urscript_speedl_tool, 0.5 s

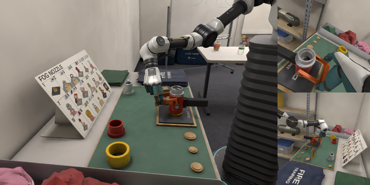R 90 379 768, 21 98 -2, -11 0 -99, 76, tips 15 2 124, 23 93 125, 6 93 125, -10 42 56, -22 42 51. Base. Camera 490, -1 42 91, 100 2 0

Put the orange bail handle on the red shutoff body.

speedl(in_tool([0.012, 0.001, 0.016, 0.01, 0.01, 0.00]), a=5)
rq_move(92)
set_thumb([0.000, 0.000, 0.000])
set_index([0.000, 0.000, 0.000])
set_middle([0.000, 0.000, 0.000])
set_ring([0.000, 0.000, 0.000])
set_little([0.000, 0.000, 0.000])
set_base([0.000, 0.000, 0.000])
